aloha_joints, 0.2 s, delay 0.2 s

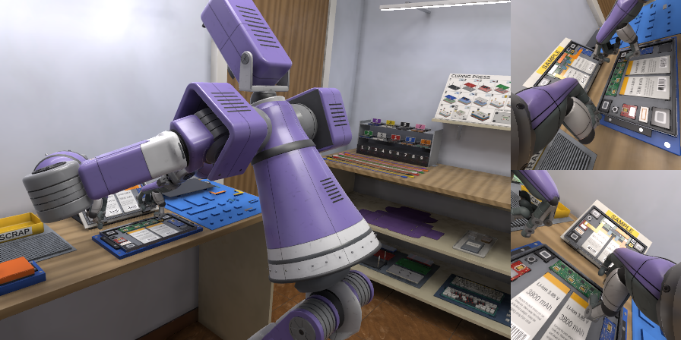R joints 93 13 -94 107 21 -85 90, 470 98 847, 11 6 -99, 98 15 11, 27, tips 16 18 106, 17 77 107, 7 43 74, -10 40 66. L joints 60 72 -45 110 82 -50 -16, 465 270 858, -2 1 -100, -71 70 1, 0, tips 21 -44 80, 17 -48 125, 7 -43 74, -10 -40 66. Torso joints 414. Base. Camera -536 728 1316, 64 -72 -25, -74 -67 5
[1.047, 1.259, -0.790, 1.925, 1.428, -0.869, -0.284, 0.00, 0.021, -0.044, 0.080, 0.017, -0.048, 0.125, 0.007, -0.043, 0.074, -0.010, -0.040, 0.066, 1.629, 0.219, -1.635, 1.871, 0.373, -1.490, 1.576, 0.29, 0.016, 0.018, 0.106, 0.017, 0.077, 0.107, 0.007, 0.043, 0.074, -0.010, 0.040, 0.066, 0.414, 0.000, 0.000, 0.000]

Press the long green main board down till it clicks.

[1.135, 1.058, -0.881, 2.009, 1.140, -0.960, 0.015, 0.00, 0.022, -0.044, 0.080, 0.017, -0.047, 0.124, 0.007, -0.043, 0.074, -0.009, -0.041, 0.066, 1.681, 0.572, -1.690, 2.106, 0.448, -1.167, 1.322, 0.29, 0.016, 0.017, 0.106, 0.016, 0.077, 0.107, 0.007, 0.044, 0.074, -0.010, 0.040, 0.065, 0.414, 0.000, 0.000, 0.000]
